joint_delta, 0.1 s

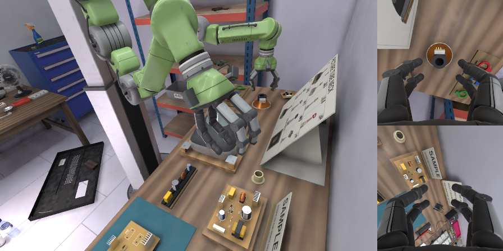R joints 36 3 26 106 47 -129 45, 485 -492 289, 43 -32 -85, 70 -48 53, 46, tips 18 -31 146, 18 31 147, -18 31 147, -18 -31 147. L joints -7 19 34 39 37 -114 47, 595 130 102, 0 0 -100, -100 -3 0, 70, tips 18 43 146, 18 -43 147, -18 -43 147, -18 43 147. Torso joints 781. Base. Camera 498 -785 557, -26 76 -59, 97 22 -13

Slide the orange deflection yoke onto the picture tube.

R500500500500500500500499t500500500i500500500m500500500r500500500 L499513478491486525488491t500495500i500505500m500505500r500495500 B500500500
